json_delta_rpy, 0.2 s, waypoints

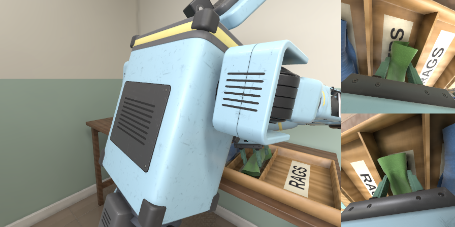R 349 -111 886, 9 -26 -96, -17 95 -28, 48. L 494 -80 885, 0 -27 -96, 15 -95 27, 44. Base. Camera -334 -403 1246, 60 77 -22, 79 -61 2

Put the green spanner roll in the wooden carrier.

{"right": {"position": {"x": -0.3, "y": 2.9, "z": -6.7}, "rotation": {"roll": 5.1, "pitch": 1.0, "yaw": -0.2}, "grip": 0.39}, "left": {"position": {"x": -0.8, "y": 1.5, "z": -6.8}, "rotation": {"roll": 4.9, "pitch": 1.2, "yaw": 0.6}, "grip": 0.35}, "base": {"forward": 0.0, "left": -0.4, "turn_left": 0.0}}
